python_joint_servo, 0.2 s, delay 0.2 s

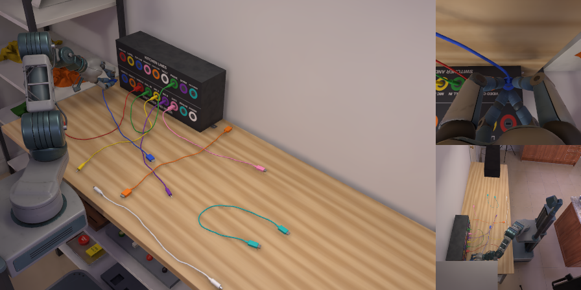R joints -42 -13 40 91 42 11 -11, 672 415 90, 78 -3 -63, 48 68 55, 13, tips 0 -23 157, 24 0 157, 0 9 151, -9 0 151. Torso joints 575. Base. Camera -324 -940 1026, 63 48 -62, 64 -77 5
arm.servo_j([-0.727, -0.222, 0.697, 1.593, 0.726, 0.194, -0.184])
arm.gripper.move(0.013)
arm.move_thumb(0.000, -0.023, 0.157)
arm.move_index(0.024, 0.000, 0.157)
arm.move_middle(0.000, 0.009, 0.151)
arm.move_ring(-0.009, 0.000, 0.151)
torso.move(0.575)
base.move(0.000, 0.000, 0.000)

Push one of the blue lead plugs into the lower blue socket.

arm.servo_j([-0.700, -0.197, 0.777, 1.480, 0.696, 0.198, -0.232])
arm.gripper.move(0.000)
arm.move_thumb(0.000, -0.007, 0.149)
arm.move_index(-0.004, 0.001, 0.141)
arm.move_middle(0.000, -0.001, 0.145)
arm.move_ring(0.001, 0.000, 0.145)
